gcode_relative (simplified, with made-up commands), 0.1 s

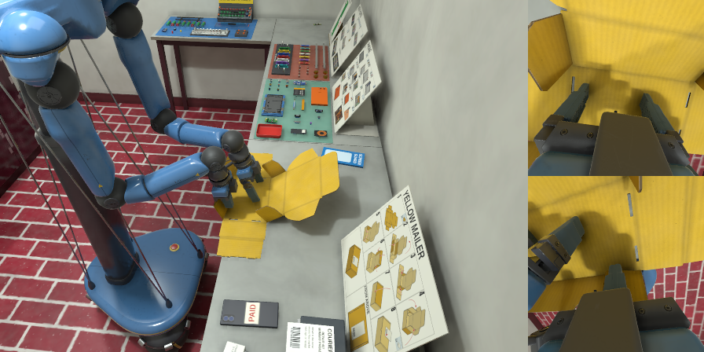R 434 -68 838, 12 12 -99, -1 -99 -12, 0. L 519 37 819, 36 -1 -93, -2 -100 0, 94. Base. Camera 656 -957 1773, -8 74 -66, 99 11 0

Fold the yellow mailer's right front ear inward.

T1 G91 G1 X-5.0 Y3.1 Z-3.1 A0.0 B0.0 C0.0 S0.1
T2 G91 G1 X0.0 Y0.0 Z0.0 A0.0 B0.0 C0.0 S94.0
